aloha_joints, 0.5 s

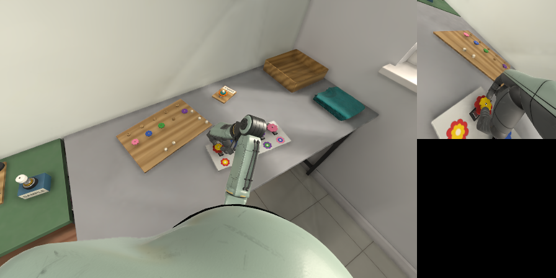R joints -7 15 109 33 -102 -48, 545 179 30, -1 0 -100, 35 94 0, 13, tips 22 34 129, 24 78 131, 8 54 75, -13 52 67. Torso joints 570. Base. Head 24 54. Camera 97 30 740, 54 24 -81, 41 -91 0
[-0.128, 0.258, 1.906, 0.575, -1.788, -0.843, 0.11, 0.022, 0.034, 0.129, 0.024, 0.078, 0.131, 0.008, 0.054, 0.075, -0.013, 0.052, 0.067, 0.570, 0.000, 0.000, 0.000, 0.420, 0.944]

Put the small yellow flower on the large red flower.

[-0.128, 0.254, 1.900, 0.574, -1.779, -0.849, 0.10, 0.022, 0.034, 0.128, 0.024, 0.077, 0.130, 0.008, 0.053, 0.076, -0.013, 0.052, 0.067, 0.570, 0.000, 0.000, 0.000, 0.419, 0.944]
